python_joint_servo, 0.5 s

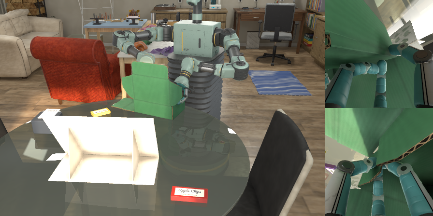R joints 94 31 -110 105 86 -80 16, 561 -138 50, 40 -1 -91, 2 100 0, 0, tips 0 -10 145, 2 3 145, -7 2 145. L joints 71 30 -83 118 61 -102 22, 565 73 85, 70 -10 -70, 11 99 -3, 25, tips 0 27 145, -14 -15 131, -13 -2 137. Torso joints 266. Base. Camera 2005 713 762, -82 -40 -41, -44 90 -2
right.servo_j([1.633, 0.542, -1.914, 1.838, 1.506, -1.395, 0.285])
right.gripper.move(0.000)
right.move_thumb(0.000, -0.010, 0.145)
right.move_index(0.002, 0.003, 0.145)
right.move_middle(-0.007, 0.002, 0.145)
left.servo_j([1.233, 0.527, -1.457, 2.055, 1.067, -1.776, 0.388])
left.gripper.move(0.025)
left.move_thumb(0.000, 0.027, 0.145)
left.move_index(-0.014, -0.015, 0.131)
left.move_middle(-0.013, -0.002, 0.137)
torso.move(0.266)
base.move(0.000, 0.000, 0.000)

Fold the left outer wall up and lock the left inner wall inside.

right.servo_j([1.635, 0.542, -1.913, 1.840, 1.509, -1.396, 0.286])
right.gripper.move(0.032)
right.move_thumb(0.000, 0.014, 0.129)
right.move_index(-0.027, -0.016, 0.116)
right.move_middle(0.024, -0.014, 0.118)
left.servo_j([1.236, 0.521, -1.456, 2.057, 1.080, -1.798, 0.400])
left.gripper.move(0.023)
left.move_thumb(0.000, 0.022, 0.144)
left.move_index(0.013, -0.008, 0.143)
left.move_middle(-0.017, -0.010, 0.143)
